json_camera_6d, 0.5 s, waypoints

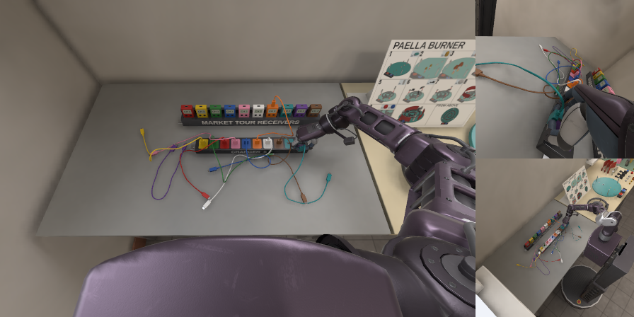R 225 -33 683, -5 55 83, -100 -2 -4, 6, tips 14 26 91, 16 51 92, 6 37 53, -9 36 47, -18 35 43. Base. Head 0 63. Camera 1432, 0 -45 -89
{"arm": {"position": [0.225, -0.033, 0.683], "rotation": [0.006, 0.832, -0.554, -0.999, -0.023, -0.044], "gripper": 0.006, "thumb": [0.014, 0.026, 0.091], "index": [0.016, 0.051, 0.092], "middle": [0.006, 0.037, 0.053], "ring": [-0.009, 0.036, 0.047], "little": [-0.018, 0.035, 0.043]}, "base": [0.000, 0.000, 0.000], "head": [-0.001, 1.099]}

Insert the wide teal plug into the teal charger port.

{"arm": {"position": [0.225, -0.041, 0.685], "rotation": [0.006, 0.920, -0.392, -0.999, -0.014, -0.049], "gripper": 0.000, "thumb": [0.016, 0.035, 0.087], "index": [0.017, 0.042, 0.087], "middle": [0.006, 0.037, 0.055], "ring": [-0.009, 0.036, 0.047], "little": [-0.018, 0.034, 0.043]}, "base": [0.000, -0.001, -0.001], "head": [0.002, 1.098]}
